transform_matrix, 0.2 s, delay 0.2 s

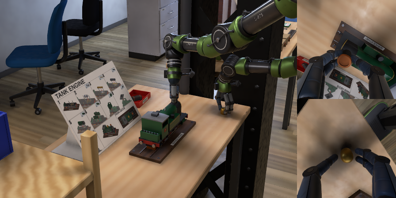R 471 -299 874, -11 9 -99, -78 62 14, 42, tips 0 -30 146, 12 29 147, -12 29 147. L 614 -50 1004, 6 -13 -99, -41 90 -14, 17, tips 0 17 145, 12 -18 146, -12 -16 146. Base. Camera -82 1416 1756, 44 -79 -42, -88 -48 -2
right matrix: -0.621 -0.776 -0.110 0.471 -0.783 0.616 0.085 -0.299 0.002 0.140 -0.990 0.874; gripper: 0.042; thumb: 0.000 -0.030 0.146; index: 0.012 0.029 0.147; middle: -0.012 0.029 0.147
left matrix: -0.910 -0.411 0.056 0.614 -0.414 0.900 -0.134 -0.050 0.004 -0.145 -0.989 1.004; gripper: 0.017; thumb: 0.000 0.017 0.145; index: 0.012 -0.018 0.146; middle: -0.012 -0.016 0.146
base: 0.000 0.000 0.000

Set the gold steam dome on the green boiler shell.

right matrix: -0.621 -0.776 -0.111 0.472 -0.783 0.616 0.085 -0.298 0.002 0.140 -0.990 0.874; gripper: 0.041
left matrix: -0.973 -0.226 0.034 0.614 -0.229 0.964 -0.136 -0.049 -0.002 -0.140 -0.990 1.004; gripper: 0.001; thumb: 0.000 0.002 0.138; index: 0.012 -0.003 0.141; middle: -0.012 -0.007 0.143
